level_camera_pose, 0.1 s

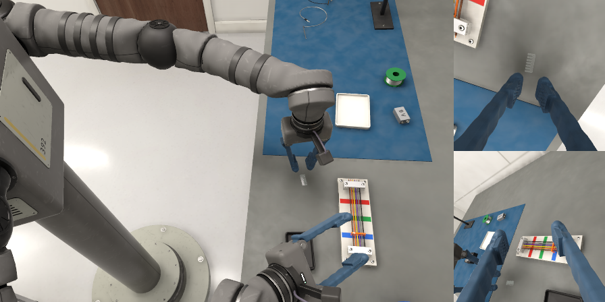R 144 623 225, 77 36 53, 30 53 -79, 60. L 98 741 462, 0 100 0, -100 0 -9, 19. Camera 1642, -10 82 57, 99 12 0
R536656306577536553530553421060 L525685366500600500400500491019

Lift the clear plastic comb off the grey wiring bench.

hold
